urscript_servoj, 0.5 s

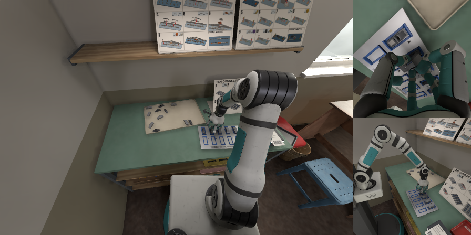R joints 11 31 111 2 40 74, 542 -85 58, -2 3 -100, 6 -100 -3, 18, tips 0 -20 147, 25 -8 108, 8 13 146, -9 12 146, -25 -9 108. Torso joints 652. Base. Camera 19 187 794, 64 1 -77, 1 -100 0
servoj([0.1887, 0.5369, 1.9346, 0.0391, 0.6992, 1.2896])
rq_move(227)
set_thumb([0.000, -0.020, 0.147])
set_index([0.025, -0.008, 0.108])
set_middle([0.008, 0.013, 0.146])
set_ring([-0.009, 0.012, 0.146])
set_little([-0.025, -0.009, 0.108])
set_torso([0.652])
set_base([0.000, 0.000, 0.0000])

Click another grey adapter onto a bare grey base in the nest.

servoj([0.1980, 0.5659, 1.9247, 0.0648, 0.6877, 1.2510])
rq_move(251)
set_thumb([0.000, -0.010, 0.142])
set_middle([0.006, 0.005, 0.143])
set_ring([-0.005, 0.005, 0.142])
set_little([-0.026, -0.008, 0.109])
